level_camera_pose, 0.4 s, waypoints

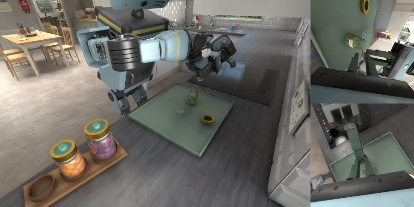R 230 329 725, 40 87 30, 57 2 -82, 14. L 253 336 744, -70 51 -50, -42 -86 -29, 22. Base. Camera 1381, -1 57 82, 100 2 0
R558582431540587530557502418014 L563584436430551450458414471022 B500500500

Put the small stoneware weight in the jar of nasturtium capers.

R558582431540587530557502418009 L567582439430551450458414472022
